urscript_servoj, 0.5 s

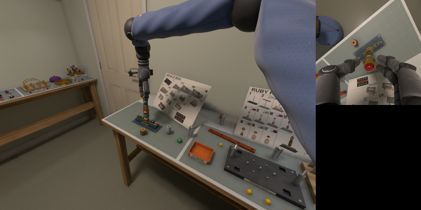R joints 126 3 -115 76 -79 41 141, 822 102 1064, -1 0 -100, 96 29 -1, 45, tips 0 -35 176, 15 33 178, -15 33 178. Torso joints 520. Base. Head 2 28. Camera 147 2 1364, 88 3 -47, 3 -100 0
servoj([2.2002, 0.0567, -2.0014, 1.3214, -1.3752, 0.7085, 2.4684])
rq_move(179)
set_thumb([0.000, -0.035, 0.176])
set_index([0.015, 0.033, 0.178])
set_middle([-0.015, 0.033, 0.178])
set_torso([0.520])
set_base([0.000, 0.000, 0.0000])
set_head([0.0341, 0.4876])

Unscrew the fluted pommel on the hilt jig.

servoj([2.1997, 0.0580, -1.9990, 1.3225, -1.3749, 0.7074, 2.4670])
rq_move(195)
set_thumb([0.000, -0.030, 0.176])
set_index([0.015, 0.028, 0.178])
set_middle([-0.015, 0.029, 0.178])
